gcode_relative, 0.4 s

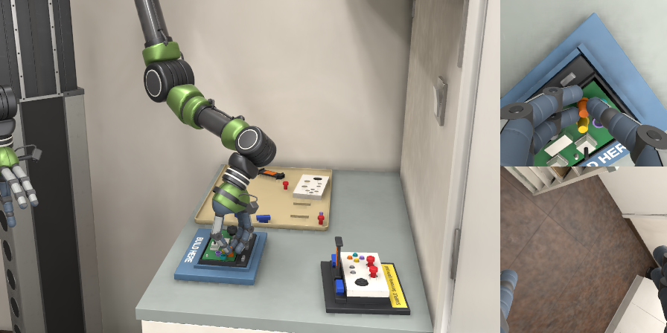R 310 -221 1003, 58 0 -82, 82 0 58, 126, tips 0 -75 146, 12 74 147, -12 74 147. L 553 164 891, 4 -1 -100, -6 -100 1, 4, tips 0 11 146, 12 -10 147, -12 -10 146. Base. Camera 1600 -653 1534, -73 61 -32, 64 77 0

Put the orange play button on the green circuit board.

T2 G91 G1 X-0.3 Y0.0 Z0.2 A0.0 B0.0 C0.0 S7.4
T2 M100 (thumb) 0.0 6.5 1.7
T2 M100 (index) 0.0 -3.4 0.0
T2 M100 (middle) 0.0 -9.7 3.2
